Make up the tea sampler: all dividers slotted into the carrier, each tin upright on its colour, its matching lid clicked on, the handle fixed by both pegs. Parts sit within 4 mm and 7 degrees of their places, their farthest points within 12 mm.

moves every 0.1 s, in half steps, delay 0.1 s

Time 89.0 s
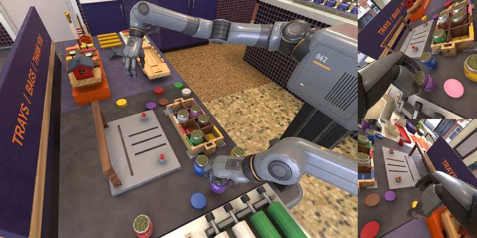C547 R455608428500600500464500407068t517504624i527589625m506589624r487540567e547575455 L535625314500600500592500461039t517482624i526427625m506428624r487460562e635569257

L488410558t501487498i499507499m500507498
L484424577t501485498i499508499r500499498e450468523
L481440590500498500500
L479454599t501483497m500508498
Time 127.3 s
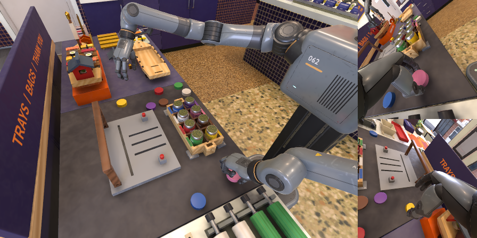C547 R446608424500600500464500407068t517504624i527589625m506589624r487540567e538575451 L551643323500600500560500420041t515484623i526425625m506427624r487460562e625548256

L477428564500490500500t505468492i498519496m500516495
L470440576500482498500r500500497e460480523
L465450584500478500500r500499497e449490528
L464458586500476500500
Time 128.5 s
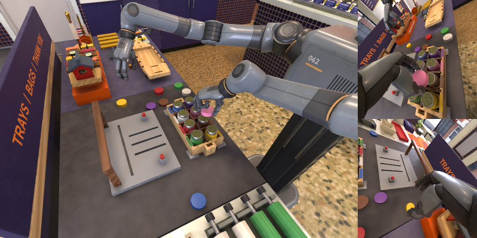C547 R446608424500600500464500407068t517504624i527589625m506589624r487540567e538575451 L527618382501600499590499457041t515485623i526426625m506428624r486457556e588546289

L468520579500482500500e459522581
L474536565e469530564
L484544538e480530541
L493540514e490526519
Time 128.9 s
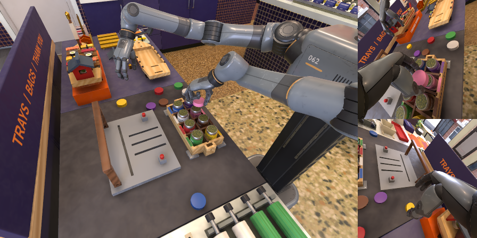C547 R446608424500600500464500407068t517504624i527589625m506589624r487540567e538575451 L522625394501600499592499462041t515485623i526426625m506428624r486457556e581551304

L498528500t507458486i498523494m500520493e497518503
L500516500502500502500t506465490i498519495m500517494e498512500
Lt506467492i499518496m500515495
hold
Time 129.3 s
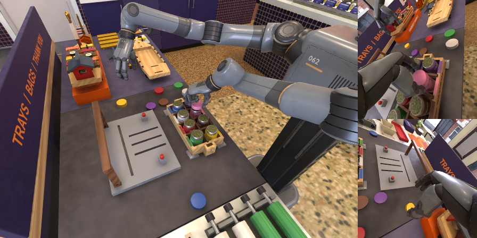C547 R446608424500600500464500407068t517504624i527589625m506589624r487540567e538575451 L522628394500600500593500462041t517485624i526426625m506428624r486457556e580554304

hold
hold
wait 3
L499504494
L496510491502500498500t503466491
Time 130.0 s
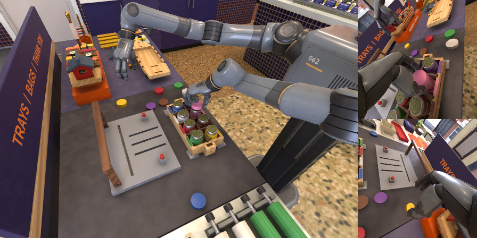C547 R446608424500600500464500407068t517504624i527589625m506589624r487540567e538575451 L522629394500600500593500462042t517485624i526426625m506428624r486457556e580554304

L496516493
L500518498
L502518502
L500520500
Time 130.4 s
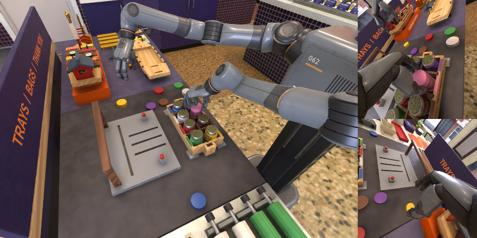C547 R446608424500600500464500407068t517504624i527589625m506589624r487540567e538575451 L521632393502600501592499462042t517485624i526426625m506428624r486457556e580556304

L500522500
L502524500
L502530498t504461488i498521494m500517494
L502534498t504457486i498522494m500519493
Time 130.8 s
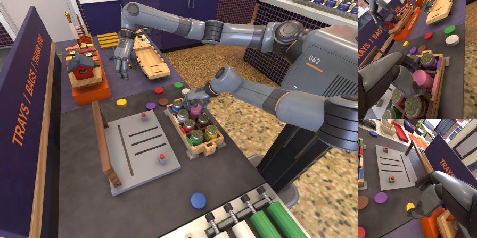C547 R447607424500600500464500407068t517504624i527589625m506589624r487540567e538575451 L521635393500600501592500462041t516485623i526426625m506428624r486457556e580559304

L502532500t505453483i498524493m500521492
L502526500m500520493
L502510500
L502494500e500488502
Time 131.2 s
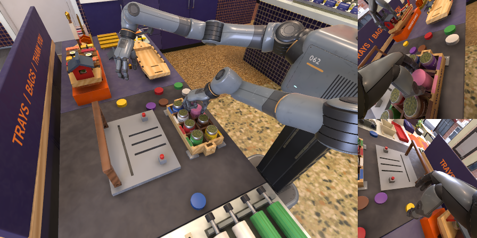C547 R447607424500600500464500407068t517504624i527589625m506589624r487540567e538575451 L521635393500600501593500462040t515485623i526426624m506429623r486457556e580559304

L502484500e502482500
L502478500t506456485i498523494m500519493e502482500
L502482500t506463489i498519495m500516494
Lt505466491i499518496m500515495
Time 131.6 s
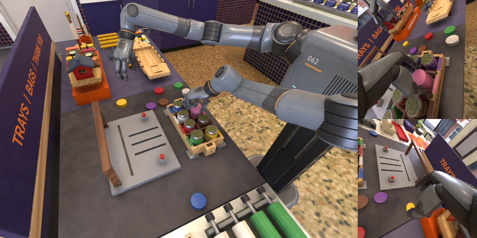C547 R446608424500600500464500407068t517504624i527589625m506589624r487540567e538575451 L521632393502600501593499462041t514484623i526426625m506429624r486457556e580556304

L500498500
Lt505464490i498519495m500516495
Lt506460487i498522494m500518493
Lt506456484i498524493m500520492
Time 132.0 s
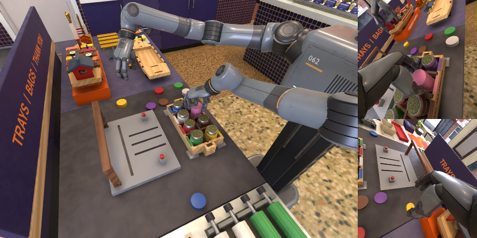C547 R446608424500600500464500407068t517504624i527589625m506589624r487540567e538575451 L521632393502600500592499462041t515484623i526426625m506428624r486457556e580556304

Lt507454484i498525493m500521492
hold
L498504500t506460487i498521494m500518493
L498514500t505467491i499518496m500514495r500500499
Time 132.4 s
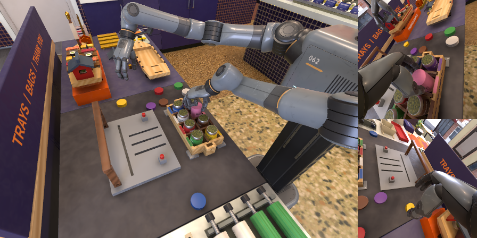C547 R446608424500600500464500407068t517504624i527589625m506589624r487540567e538575451 L521632393501600501593499462040t515484623i526426625m506429624r486457556e580556304

L498518500t504475495i499514497m500511497
L500516500t503483497i499510498m500507498
L502512500t502487499i499508499m500505499
Lt501489499i499507499m500504499r500500501
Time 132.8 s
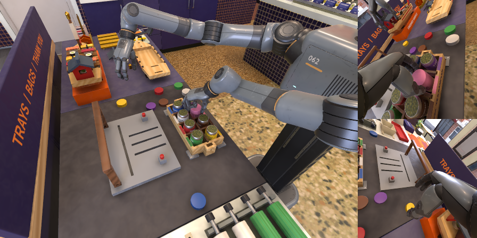C547 R446608424500600500464500407068t517504624i527589625m506589624r487540567e538575451 L521635393501600501592499462042t516486624i526426625m506429624r486457555e580558304

Lt501490499i500505499m500503500
L500508498t501491499m500502500
Li500504499r500501501
Lt501492500i500503500m500502500r500501502
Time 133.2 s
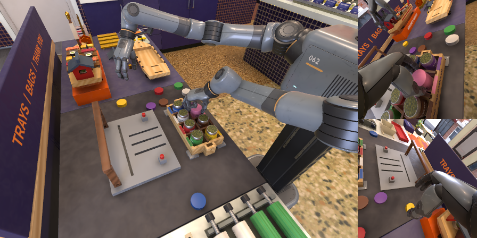C547 R446608424500600500464500407068t517504624i527589625m506589624r487540567e538575451 L521635393501600501592499462043t516487624i526426624m506429624r486457556e580558304

hold
L500504498t500496500i500502500m500501500r500500501
L500502498t500500499i500501500m500501500r500499499
Lt500501500i500499500m500499500
Lt500501500i500498500m500498500
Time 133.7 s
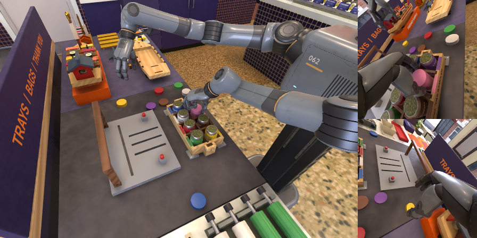C547 R446608424500600500464500407068t517504624i527589625m506589624r487540567e538575451 L521635393501600501592499462045t516488623i526425625m506428624r486457557e580558304

L500490500t500502500i500497500m500497500
L502470500t500503500i500497500m500497500
L502454489t500507500i501491500m500488500r500502503
L500448471t501511500i501486500m500483500r500503506e513462475
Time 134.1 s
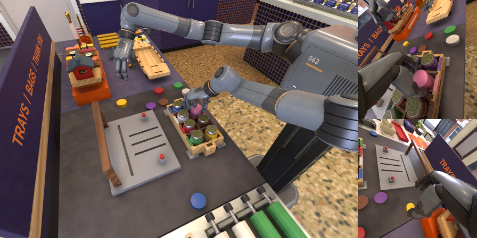C547 R446608424500600500464500407068t517504624i527589625m506589624r487540567e538575451 L521631393501600501592499462051t516491624i526422625m506425624r486457557e581555303

L498456443t501507500r500503507e521460456
L498472416t501503500r500501506
L496488400500500500500r500500504
L497502396
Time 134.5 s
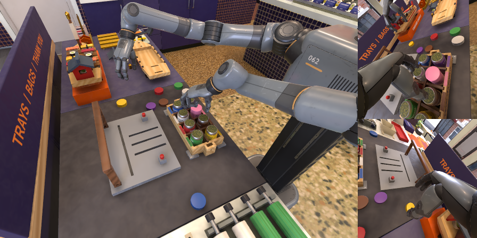C547 R446608424500600500464500407068t517504624i527589625m506589624r487540567e538575451 L520623376501600501593499462073t517499624i528409625m506409624r487460565e587550290

L498508398498500500500r500500502e541496434
L498512400r500500501e542494441
L498514400e545498443
L498516398e546500447
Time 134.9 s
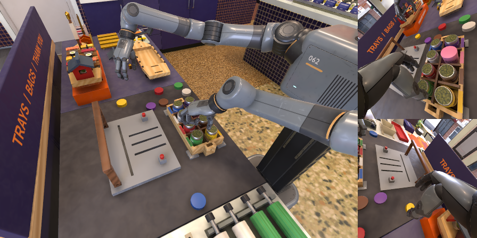C547 R446608424500600500464500407068t517504624i527589625m506589624r487540567e538575451 L520625356501600500592499462073t517498624i528409625m506409624r487460567e596549276

L496516398e545498453
L496516398500502500500e544498459
L496516398e543498464
L496516400e542498468
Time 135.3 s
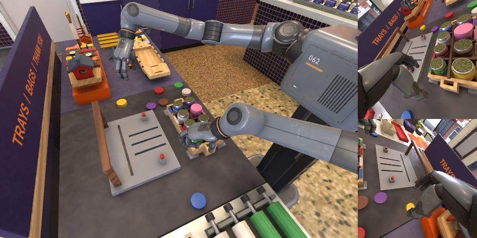C547 R446608424500600500464500407068t517504624i527589625m506589624r487540567e538575451 L519629334501600500592500461073t517498624i528409625m506409624r487460567e606549266

L498522400e537500473
L499526402498500500500e532500479
L498532408
L497540421
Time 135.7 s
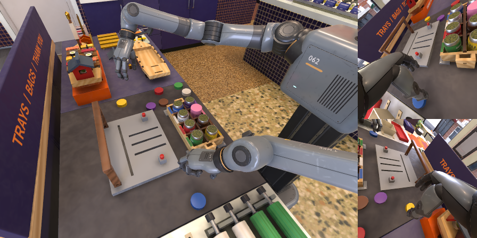C547 R446608424500600500464500407068t517504624i527589625m506589624r487540567e538575451 L519635310500600500592500461073t517498624i528409625m506409624r487460567e613549261

L497542439
L498538464
L500530484
L501518494
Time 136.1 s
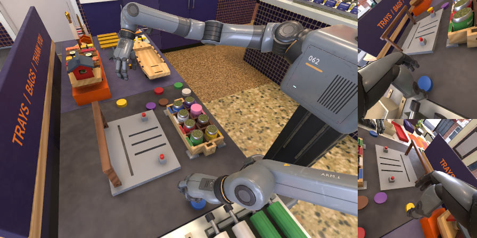C547 R446608424500600500464500407068t517504624i527589625m506589624r487540567e538575451 L519643301500600500592500461073t517498624i528409625m506409624r487460567e614553260

L501508496
L500502498
hold
hold
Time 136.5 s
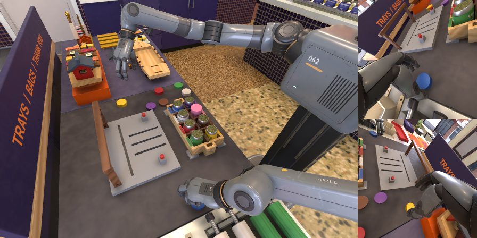C547 R446608424500600500464500407068t517504624i527589625m506589624r487540567e538575451 L519645300500600500592499461073t517498624i528409625m506409624r487460567e614554260

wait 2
L500514502t500495500i500505500m500505500
L500528502
L500534500t500495500m500505500
L500530500502500500500t500495500i500505500m500505500
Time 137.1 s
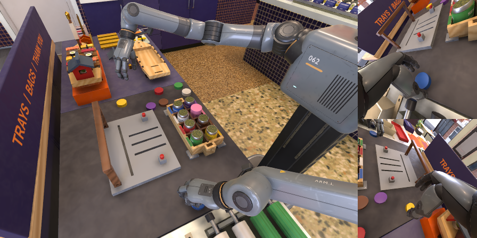C547 R446608424500600500464500407068t517504624i527589625m506589624r487540567e538575451 L519648300500600500592499461065t517495624i527413625m506413624r487460567e613557260

L500518500t500496500i500505500m500505500
L500504500t500496500i500505500m500505500
Lt500496500i500505500m500505500
Lt500496500i500505500m500505500
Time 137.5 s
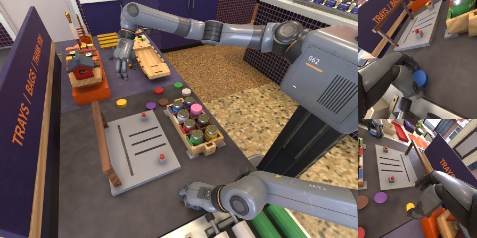C547 R446608424500600500464500407068t517504624i527589625m506589624r487540567e538575451 L519652300501600500592499461055t517490624i527418625m506419624r487460567e612559260

Lt500496500i500505500m500505500
Lt500496500i500505500m500505500
Lt500496500i500505500m500505500
Lt499500500i500501500m500505500
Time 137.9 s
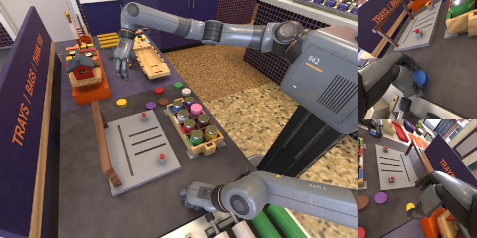C547 R446608424500600500464500407068t517504624i527589625m506589624r487540567e538575451 L519652301501600500592499461046t517487624i526424625m506425625r487460567e612559260

Lt500492499i500504499m500503499
Lt502474495i499512498m500510497r500500498
L500496502t504458488i498519495m500517494r500500497
L499478506t505455485i498522494m500520492e500482502
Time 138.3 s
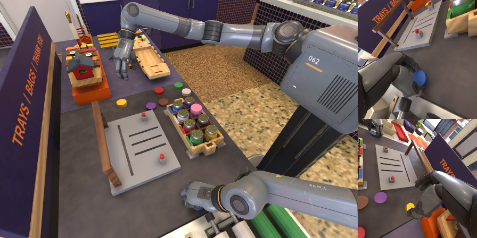C547 R446608424500600500464500407068t517504624i527589625m506589624r487540567e538575451 L519651301501600500592499461042t517484623i526425625m506426624r487460565e613559260

L497456515t505455484i498525493m500522491r500500497e501468504
L493442543r500500497e492468510
L489438572m500522492
L485448589r500500497
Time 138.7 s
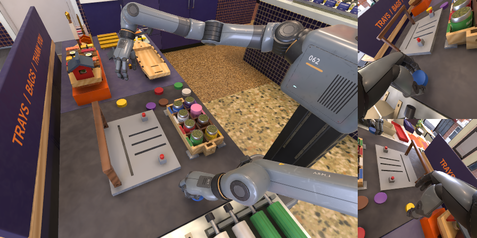C547 R446608424500600500464500407068t517504624i527589625m506589624r487540567e538575451 L517639312501600500592500461041t517484623i526425625m506426624r487460561e611553262

L482460596
L481468598e455494537
L482472602r500499498e452490543
L482474602
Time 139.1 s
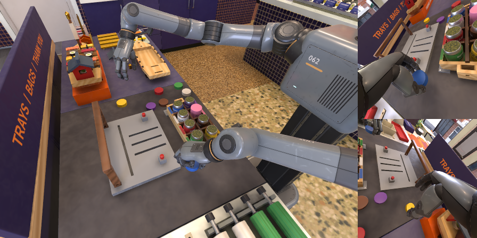C547 R446608424500600500464500407068t517504624i527589625m506589624r487540567e538575451 L512632334501600500592499461041t517484623i526425625m506426624r487459559e602551270

L482476602
L484478602500498500500r500499498
L484478602
L482478602e456496567
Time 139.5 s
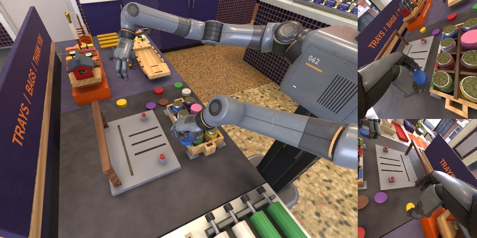C547 R446608424500600500464500407068t517504624i527589625m506589624r487540567e538575451 L509628354501600500593499462041t517484623i526425625m506426624r487458557e591552281

L482478602e459494573
L484478602e464494576
L484480602
L482484604
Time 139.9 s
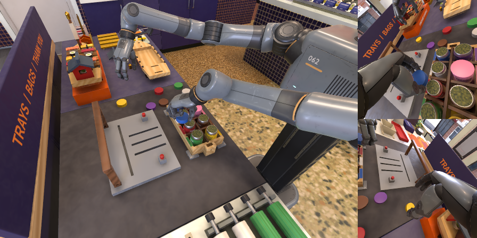C547 R446608424500600500464500407068t517504624i527589625m506589624r487540567e538575451 L505623376501600500593499462041t517484623i526425625m506426624r487458556e583551298

L482490604
L484502596
L486514585e488518583
L490524557
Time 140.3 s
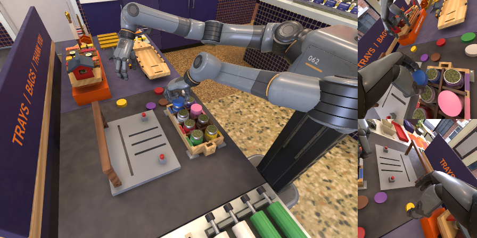C547 R446608424500600500464500407068t517504624i527589625m506589624r487540567e538575451 L501624399501600500592499462041t517484623i526425625m506426624r487458556e578555318

L494528530
L496524511
L499514504
hold
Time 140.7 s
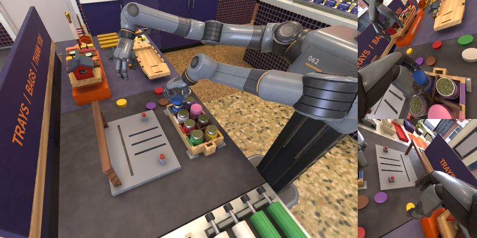C547 R446608424500600500464500407068t517504624i527589625m506589624r487540567e538575451 L500628402501600500593499462041t517484623i526425625m506426624r487458556e578558323

hold
L500500500
hold
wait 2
L506506499500498502500
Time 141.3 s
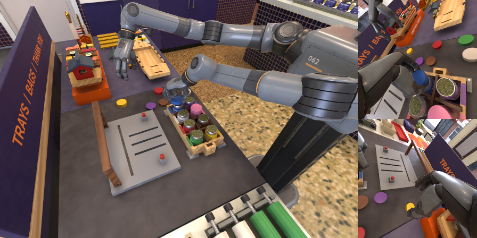C547 R446608424500600500464500407068t517504624i527589625m506589624r487540567e538575451 L500628402501600500592499462041t517484623i526425625m506426624r487458556e578558323

L510512498
L508516498
L503518497t505455483m500523491r500499500
L500520498
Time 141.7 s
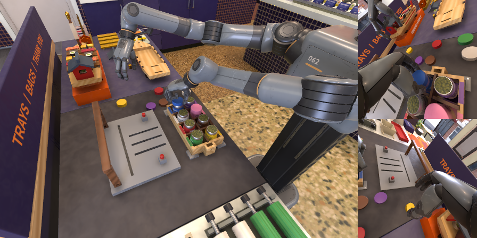C547 R446608424500600500464500407068t517504624i527589625m506589624r487540567e538575451 L501631402500600500593500463041t517484623i526425625m506426624r487458556e577560322

L500518500
L500522500
L500524500
L502530500
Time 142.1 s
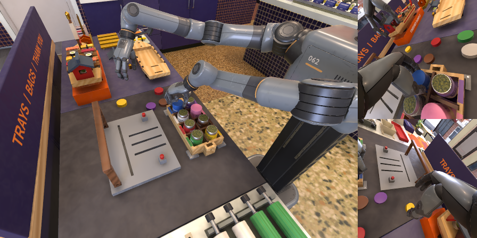C547 R447607424500600500464500407068t517504624i527589625m506589624r487540567e538575451 L501634402499600500593501463041t516483623i526425624m506426624r486457556e577562322

L500536500
hold
hold
L502514498e500494502
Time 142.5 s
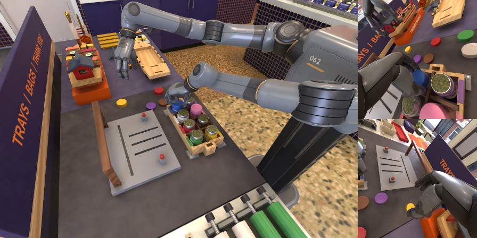C547 R447607424500600500464500407068t517504624i527589625m506589624r487540567e538575451 L501635402498600501593502463041t516484623i526426624m506427623r486457556e577563323

L502500498
L500490500
L502482500
L504482499
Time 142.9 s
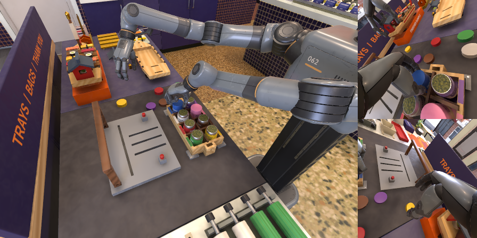C547 R446608424500600500464500407068t517504624i527589625m506589624r487540567e538575451 L501633402500600500593500463041t516484623i526426624m506427623r486457556e577560322

hold
L500498500
hold
hold
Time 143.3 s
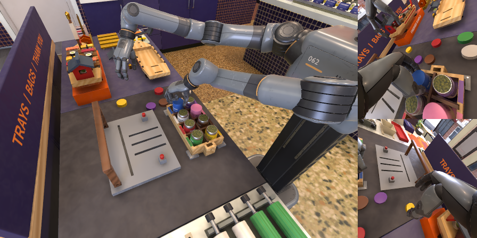C547 R446608424500600500464500407068t517504624i527589625m506589624r487540567e538575451 L501632402500600500593500463041t516484623i526426624m506427623r486457556e577560322

hold
hold
hold
L494506501t505460487i498521495m500519494
L490514502t504467492i499517497m500515496r500500499
